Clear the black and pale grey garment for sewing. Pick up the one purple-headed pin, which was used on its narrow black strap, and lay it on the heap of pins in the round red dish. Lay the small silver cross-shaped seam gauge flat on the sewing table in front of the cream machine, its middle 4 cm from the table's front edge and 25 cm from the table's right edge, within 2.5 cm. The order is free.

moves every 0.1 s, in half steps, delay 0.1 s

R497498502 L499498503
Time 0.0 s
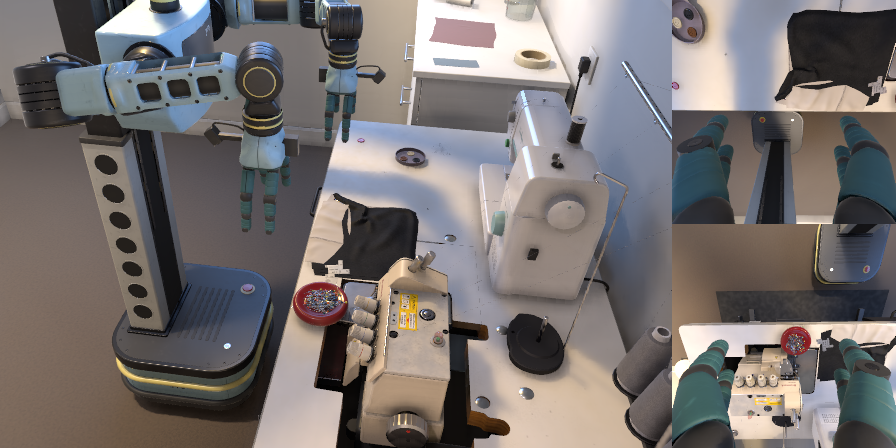C538 R475643443500600500513500599112t519434631i519566631m481566631r481434631e399599445 L506658542500600500487500401112t519566631i519434631m481434631r481566631e490620615

hold
hold
L497500502
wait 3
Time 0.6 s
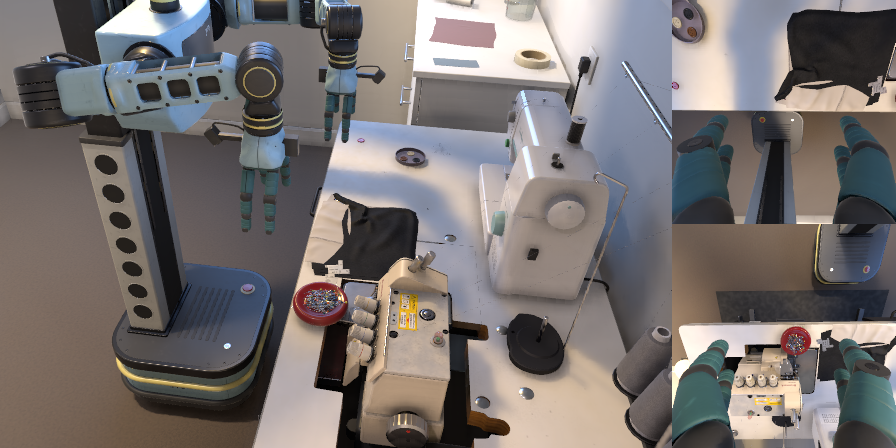C538 R475643443500600500513500599112t519434631i519566631m481566631r481434631e399599445 L505659542500600500487500401112t519566631i519434631m481434631r481566631e490620615

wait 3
Re504510495
Re507526489
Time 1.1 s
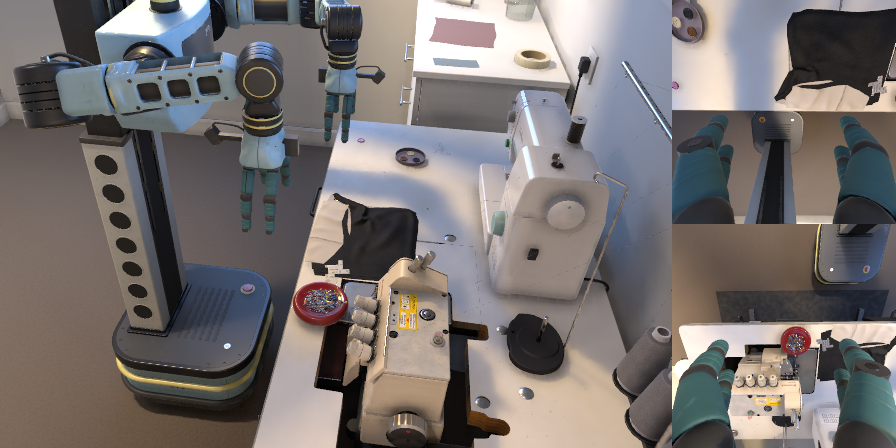C538 R475643443500600500513500599112t519434631i519566631m481566631r481434631e399599445 L505659542500600500487500401112t519566631i519434631m481434631r481566631e490620615

Rt500501500i500499500m500499500r500501500e510540485
R498504508500496500500t500512500i500488500m500488500r500512500 L500498507
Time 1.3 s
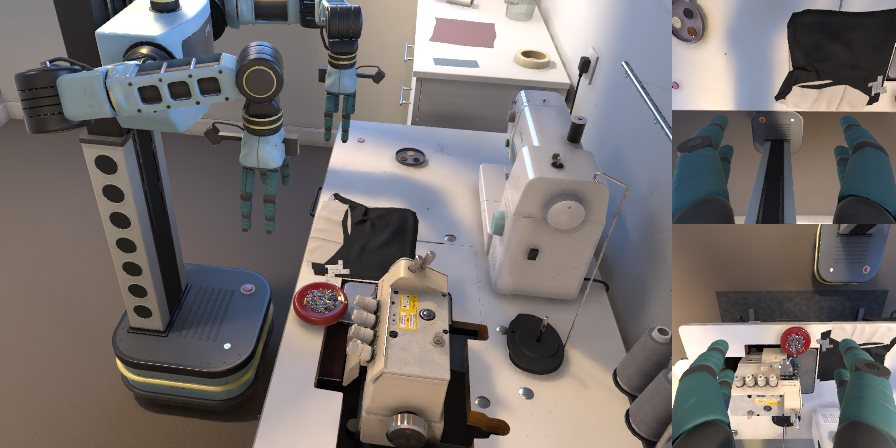C538 R475643444500600500513500599112t519434631i519566631m481566631r481434631e399601444 L505659542500600500487500401112t519566631i519434631m481434631r481566631e490620615

R498510515500490500500 L501498513e501490509
R494524529500480500500t500511500i500489500m500489500r500511500 L502498527e501482525
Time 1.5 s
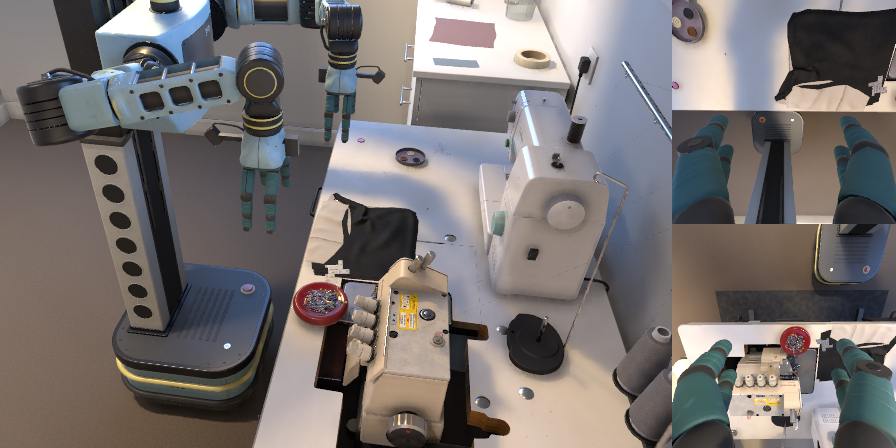C538 R475644444500600500512500599103t519441632i519560632m481560632r481440632e400604443 L506659542500600500487500401112t519566631i519434631m481434631r481566631e490620615

R493536544500470500500t500511499i500490499m500490499r500510499 L502498543e502484543
R492548556502462499500t500511497i500489499m500489499r500511499 L505500562
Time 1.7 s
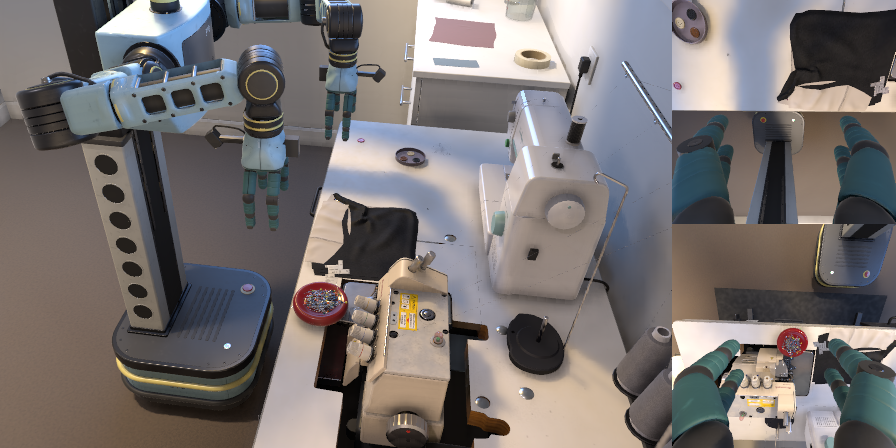C538 R475646446500600500505500600090t519447631i519553632m481553632r481447632e400606443 L506659544500600500487500401112t519566631i519434631m481434631r481566631e490619617

R492552561502456499500t500511492i500489495m500489495r500511495 L508498579
R491554563502454499500t500517483i500488487m500488487r500512487 L511500592
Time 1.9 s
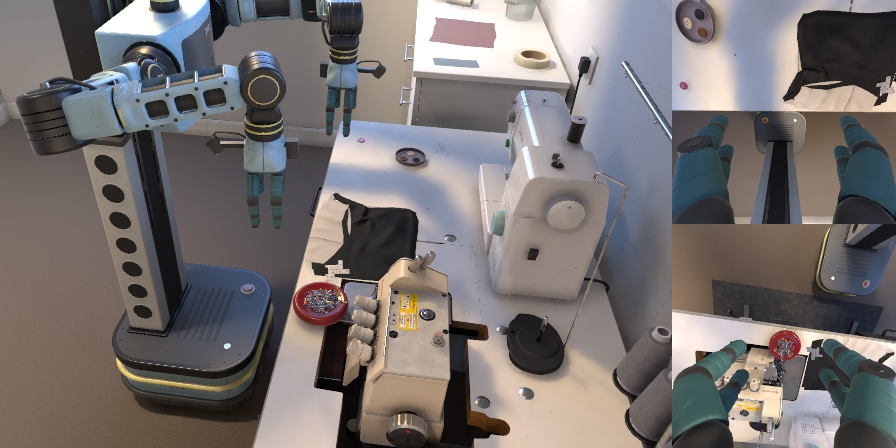C538 R475650451500600500494500600075t519455630i519547631m481547631r481453631e400607442 L506659550500600500487500401112t519566631i519434631m481434631r481566631e491618622

R491554563502454499500t500515484i500484483m500484483r500516483 L510498599
R491554563502454499500t500511488i500486485m500486485r500514485 L510500602
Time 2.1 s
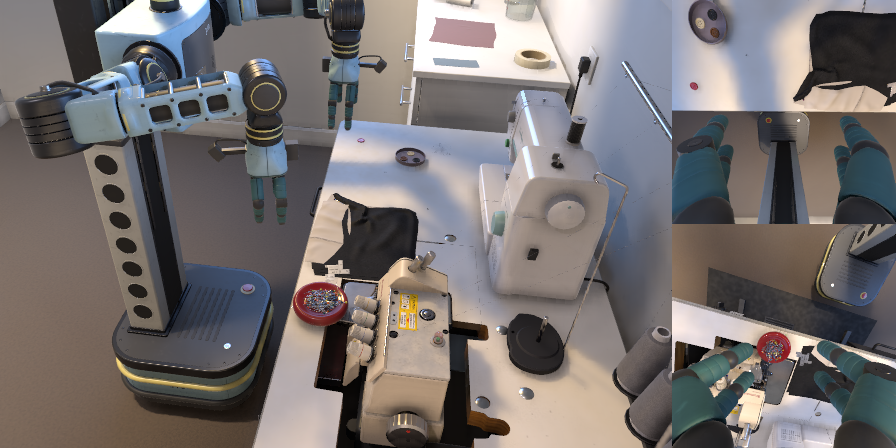C538 R474656458500600501477499597051t519469616i519536621m481536621r481464621e399609442 L508659559500600500487500401112t519566631i519434631m481434631r481566631e490619633

R493554562502454499500t500508493i500489489m500489489r500511489 L511500603
R496552563502456499500t500508496i500492493m500492493r500508493 L511500601
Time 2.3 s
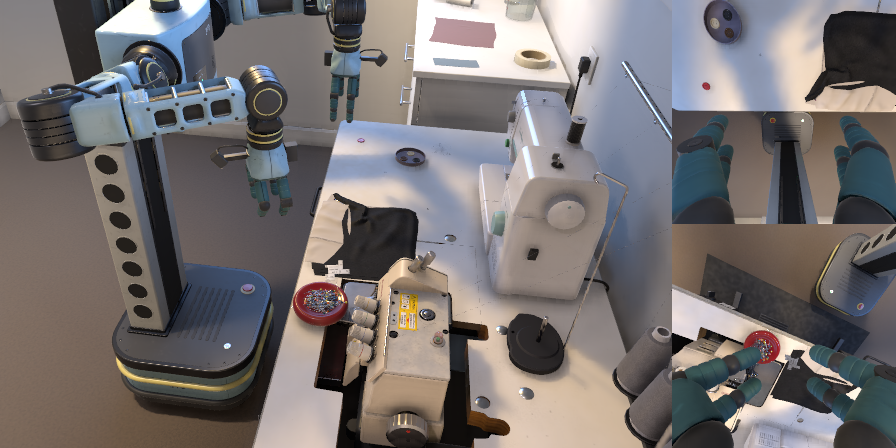C538 R473661463500600501463499593038t519474611i519528613m481528613r481472613e400610441 L509659568500600500487500401112t519566631i519434631m481434631r481566631e489619641

R499550564502456499500t500509498i500492496m500492496r500508496 L513500599
R500548566502456499500t500511499i500491498m500491498r500509498 L510498590
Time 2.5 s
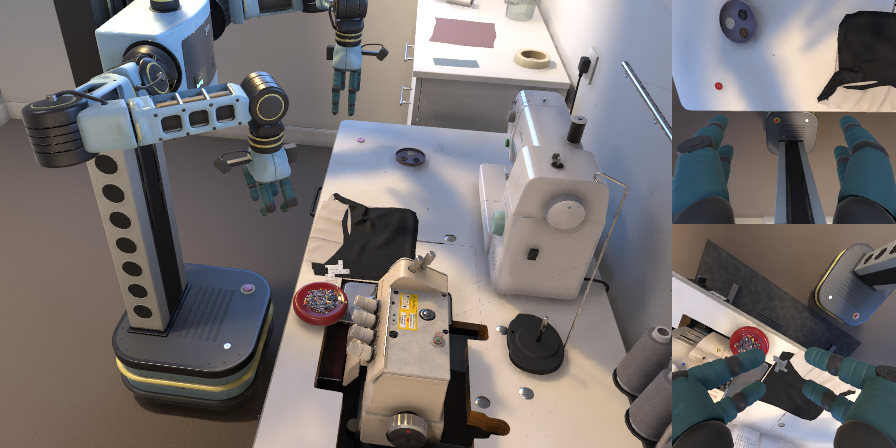C538 R473666468500600501452499587029t519479609i519524610m481524610r481476610e402614440 L510659576500600500487500401112t519566631i519434631m481434631r481566631e487620648

R502546566502454499500i500490499m500490499r500510499 L508498579
R504546565502454499500i500489499m500489499r500511499 L505498560
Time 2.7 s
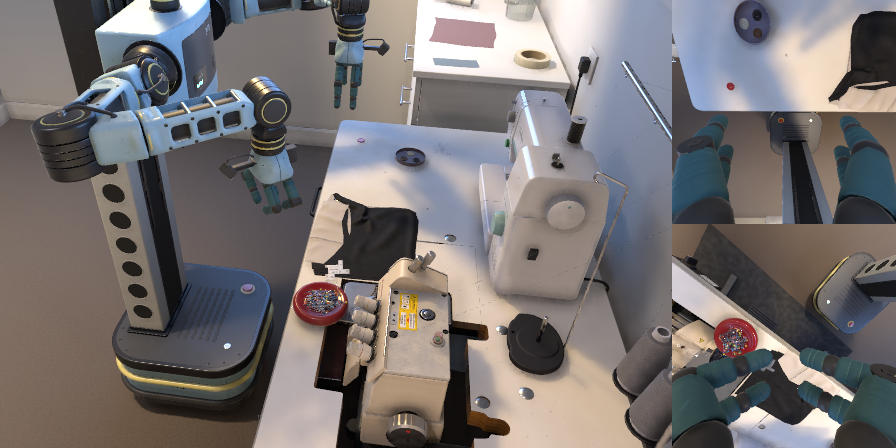C538 R473669472500600502443499582019t519484609i519520610m481520610r481480610e403617440 L511659582500600500487500401112t519566631i519434631m481434631r481566631e486620651

R509544565502454499500t500504500i500495500m500495500r500505500 L504500542
R511544566502456499500t500501500i500497500m500497500r500503500 L503500524
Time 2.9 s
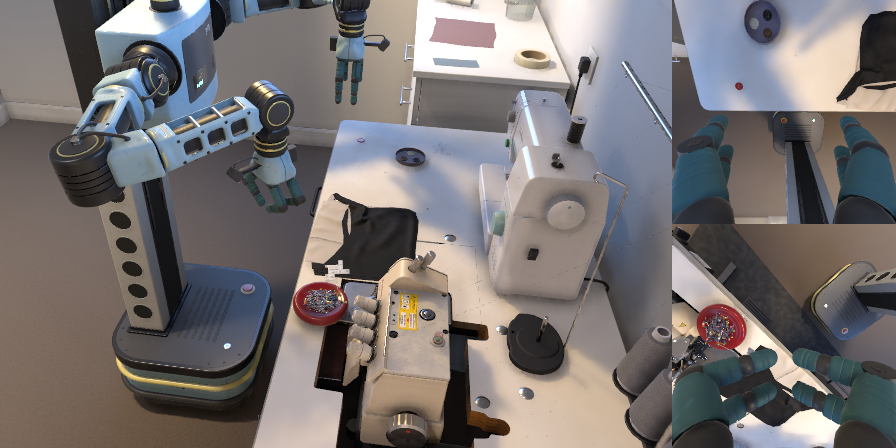C538 R474673478500600502432498573010t519487609i519514609m481514609r481486609e407627439 L511658587500600500487500401112t519566631i519434631m481434631r481566631e484621656

R515542568502456499500t500503499i500497498m500497498r500503498e559580521
R516540570500454500500t500501500i500499500m500499500r500501500e559560521
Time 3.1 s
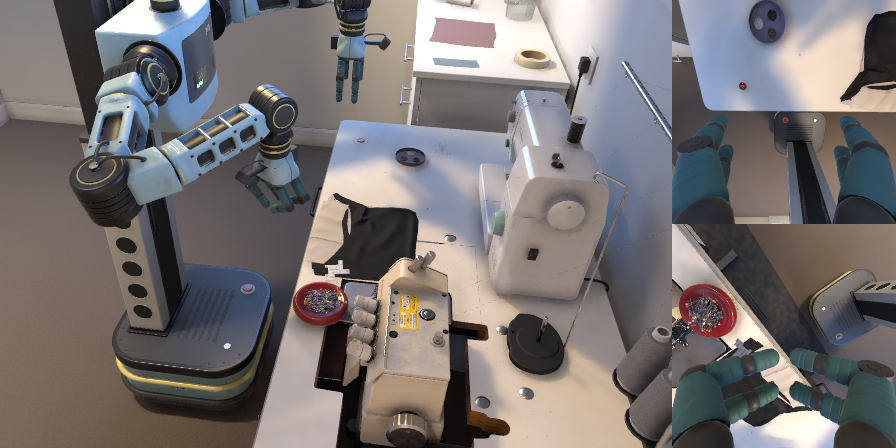C538 R475677483500600503423498564008t519488609i519513609m481513609r481487609e412638441 L512659589500600500487500401112t519566631i519434631m481434631r481566631e483621658

R519536570499454498500t500502499i500496498m500496498r500503498e562542521
R522534571501454497500t500500501i500500501m500500501r500500501e561538524
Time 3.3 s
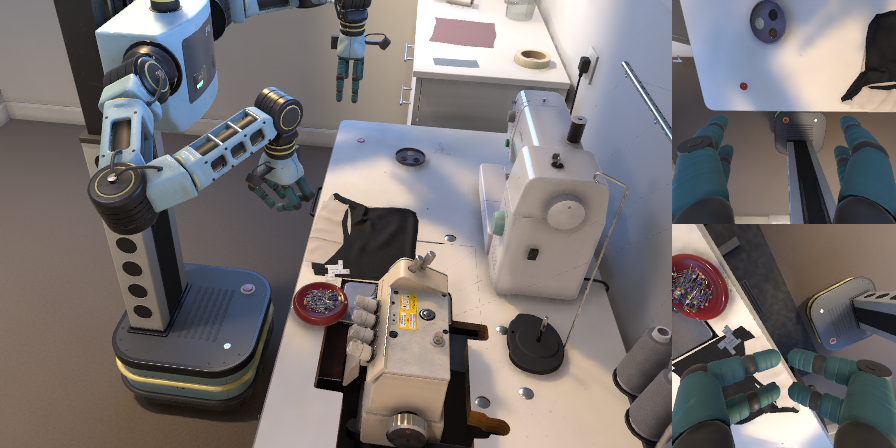C538 R477680489499600503415498553005t519490609i519511608m481511608r481489608e417643442 L512659589500600500487500401112t519566631i519434631m481434631r481566631e483621658

R526534571501456497500i500500501m500500501r500501501e562530526
R528534570502454499500r500500501e561528529
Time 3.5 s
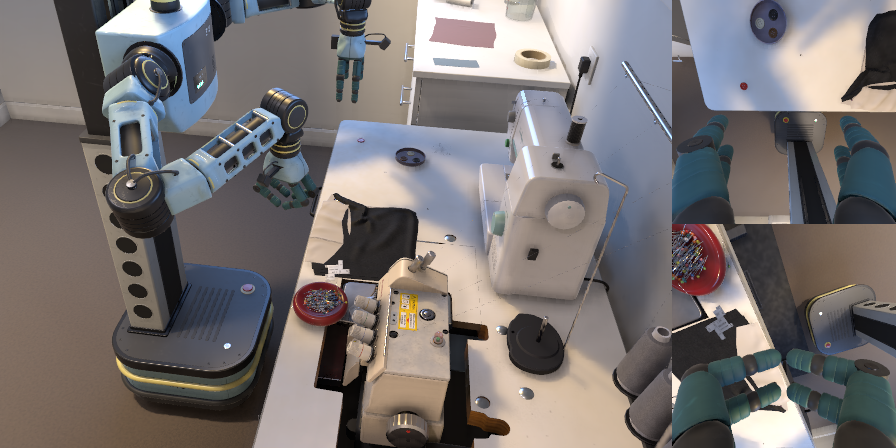C538 R479683495499600503409498540004t519490609i519510608m481510608r481489608e422647445 L512659589500600500487500401112t519566631i519434631m481434631r481566631e483621658

R528532570502454499500e562518530
R528532570503454498500e560518534
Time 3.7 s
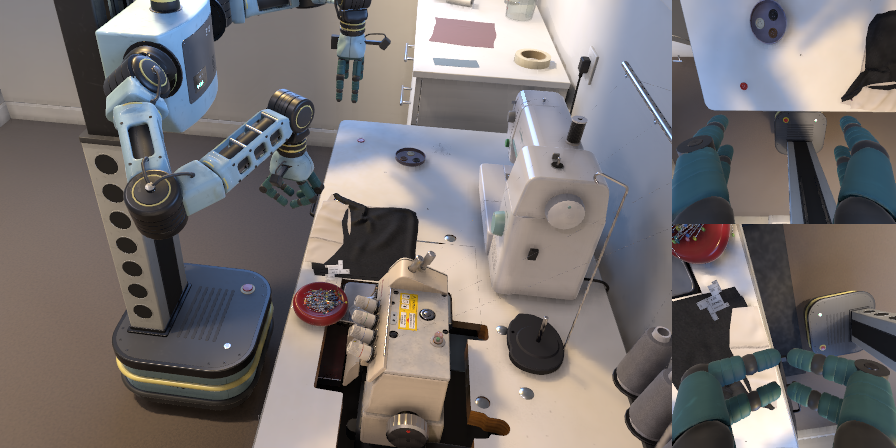C538 R482687503499600503403498524005t519490610i519511609m481511609r481489609e431650448 L512658589500600500487500401112t519566631i519434631m481434631r481566631e483621658

R529530571503456498500e559522537 L497500502
R529532571503456498500
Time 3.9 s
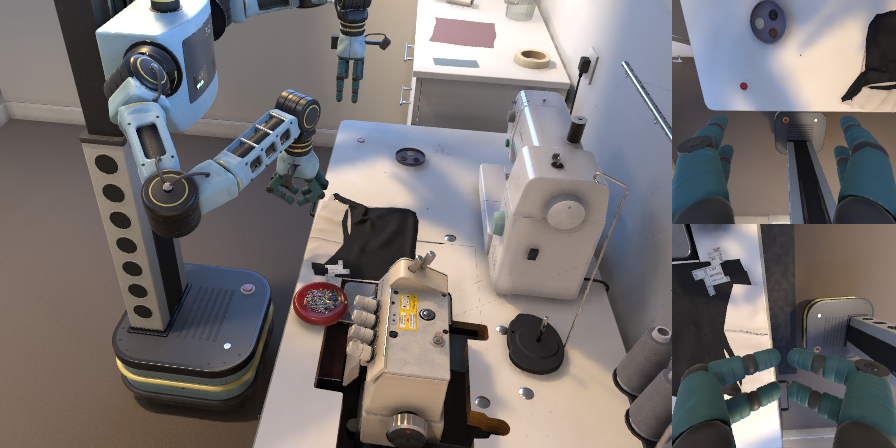C538 R485690509498600503401498511005t519490610i519511609m481511609r481489609e436652451 L512659589500600500487500401112t519566631i519434631m481434631r481566631e483621658

R529532571502456499500
R528532570501456497500
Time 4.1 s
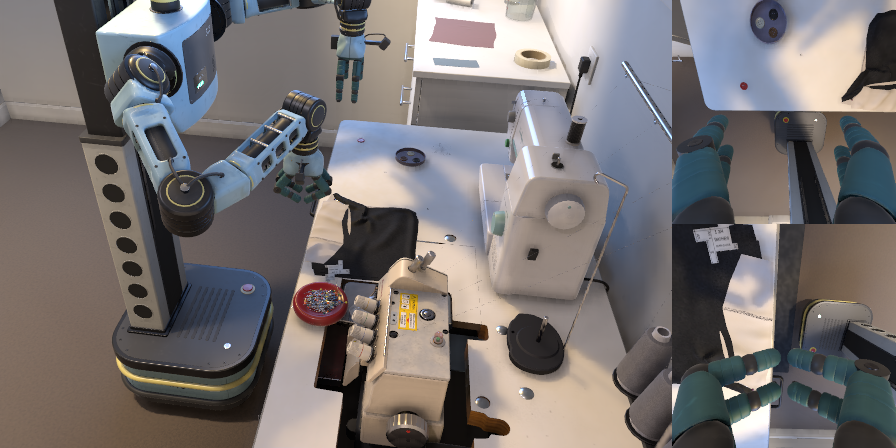C538 R487692513498600504400498501005t519490610i519511609m481511609r481489609e438653453 L511659589500600500487500401112t519566631i519434631m481434631r481566631e483621658

R528532570501456497500
R528530570503454498500
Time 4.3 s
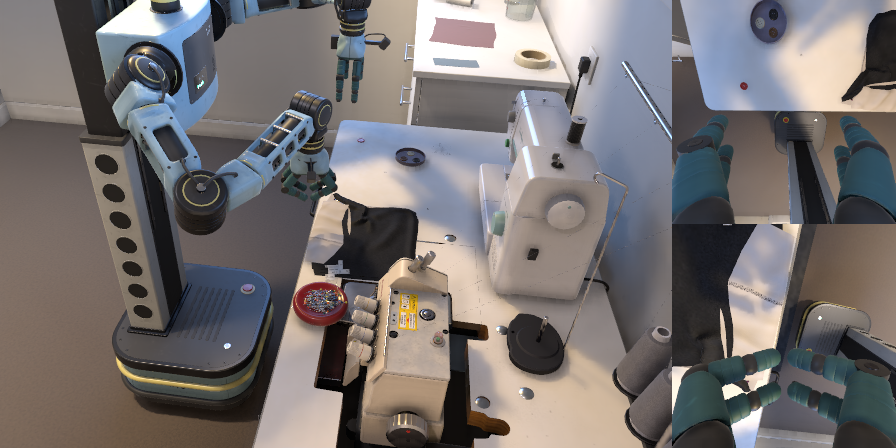C538 R489695519498600503401498487005t519490610i519511609m481511609r481489609e443656458 L511659589500600500487500401112t519566631i519434631m481434631r481566631e483621658

R528532570503454498500
R529532569503456498500
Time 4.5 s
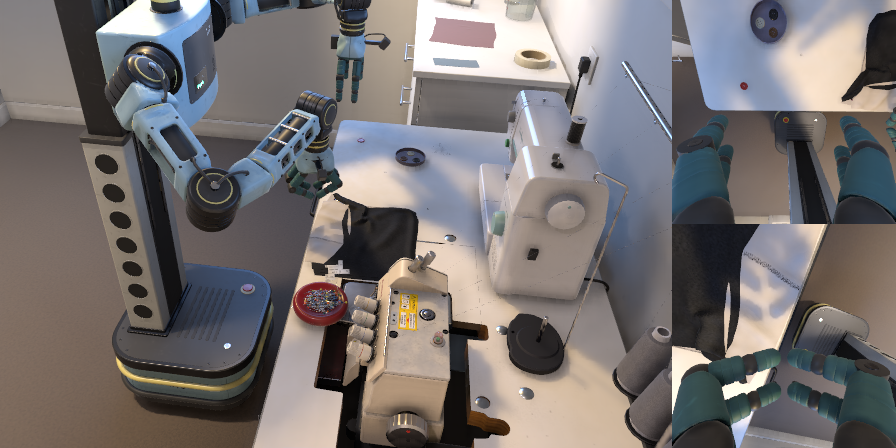C538 R492698526497600504404498474005t519490610i519511609m481511609r481489609e447657462 L511659589500600500487500401112t519566631i519434631m481434631r481566631e483621658

R528532570502456499500
R528532570502456499500
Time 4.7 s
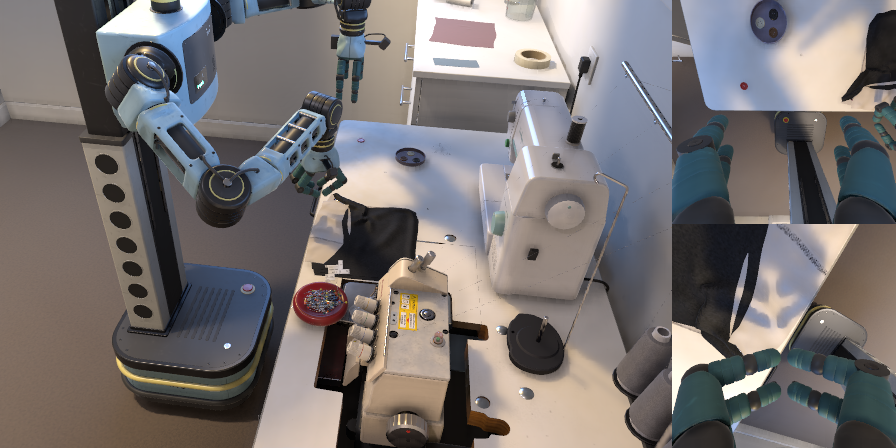C538 R494701531497600504408499461005t519490610i519511609m481511609r481489609e451659467 L511659589500600500487500401112t519566631i519434631m481434631r481566631e483621658

R528530570502456496500
R524526560502462496500
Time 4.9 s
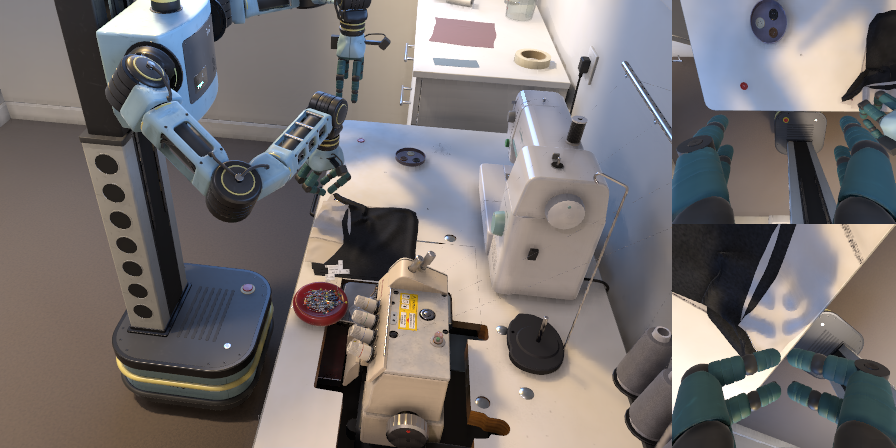C538 R498704539496600503416499446005t519490610i519511609m481511609r481489609e457660475 L511659589500600500487500401112t519566631i519434631m481434631r481566631e483621658

R520520544502470496500
R512512528502482499500
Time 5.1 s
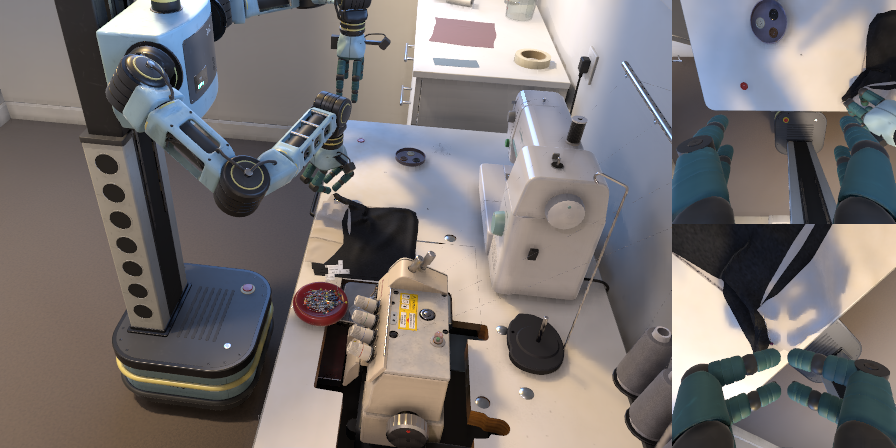C538 R499706543497600503421499439005t519490610i519511609m481511609r481489609e458660477 L511659589500600500487500401112t519566631i519434631m481434631r481566631e483621658

hold
hold
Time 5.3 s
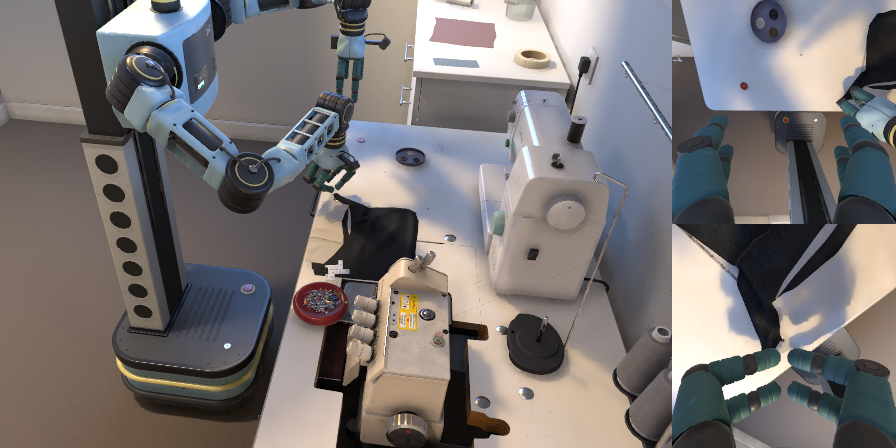C538 R500707545496600503424499435005t519490610i519511609m481511609r481489609e460660480 L511659589500600500487500401112t519566631i519434631m481434631r481566631e483621658

hold
hold
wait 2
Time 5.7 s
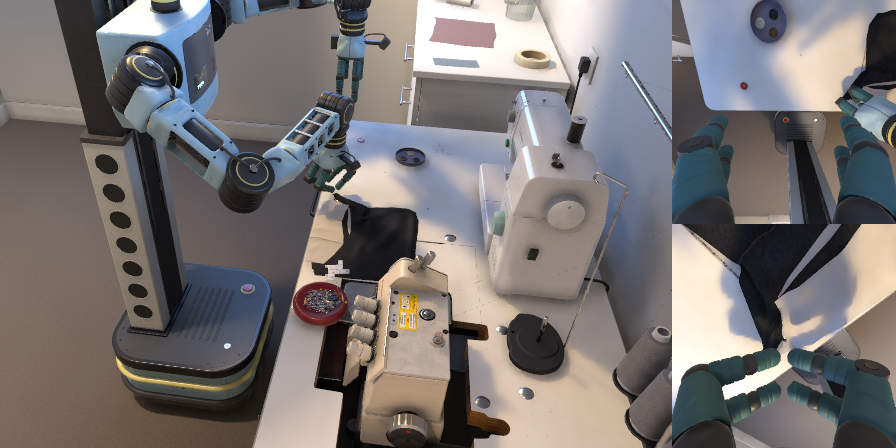C538 R500707545497600504424500435005t519490610i519511609m481511609r481489609e460660480 L511659589500600500487500401112t519566631i519434631m481434631r481566631e483621658

R497500499 L497498499
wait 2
R496510500
R496522500
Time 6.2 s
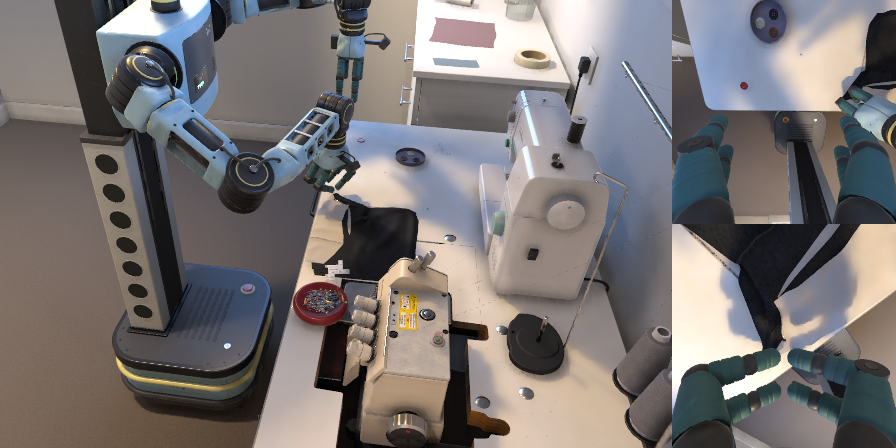C538 R500707545497600504424500435005t519490610i519511609m481511609r481489609e460660480 L511659589500600500487500401112t519566631i519434631m481434631r481566631e483621658

R495532499
R497534499
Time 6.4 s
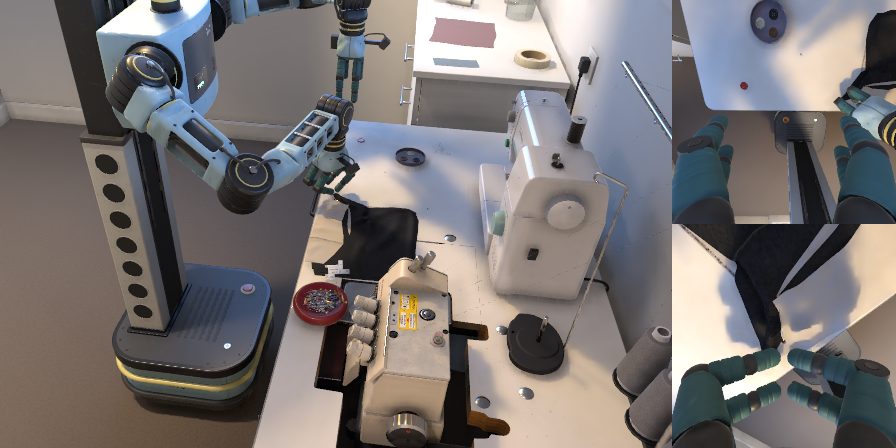C538 R500710545496600504424500435005t519490610i519511609m481511609r481489609e459660480 L511659589500600500487500401112t519566631i519434631m481434631r481566631e483621658

R497530499
R497524499
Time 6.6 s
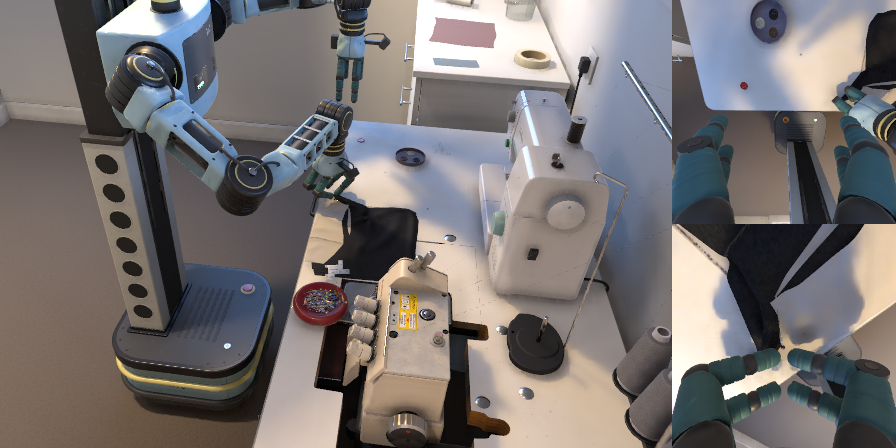C538 R500713545496600504424500435005t519490610i519511609m481511609r481489609e459661480 L511659589500600500487500401112t519566631i519434631m481434631r481566631e483621658

R497514499
R497506499
